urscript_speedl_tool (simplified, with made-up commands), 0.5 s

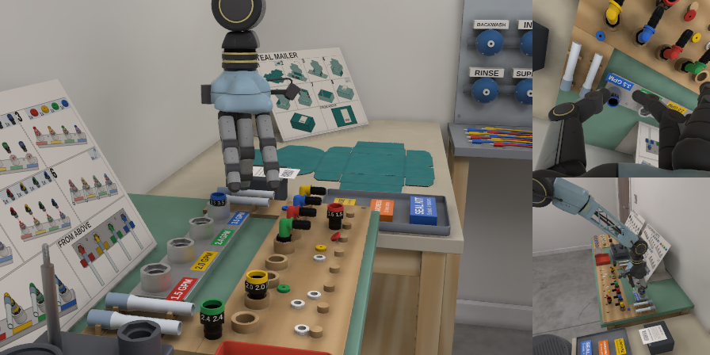R -44 287 1031, 0 100 -4, 20 -4 -98, 37, tips 0 -31 176, 30 124 157, 0 29 178, -30 124 157. Camera 375, 0 28 96, 100 0 0

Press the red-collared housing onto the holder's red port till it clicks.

speedl(in_tool([0.212, 0.097, 0.003, -0.01, 0.01, -0.07]), a=5)
rq_move(194)
set_thumb([0.000, 0.000, 0.000])
set_index([0.000, 0.000, 0.000])
set_middle([0.000, 0.000, 0.000])
set_ring([0.000, 0.000, 0.000])
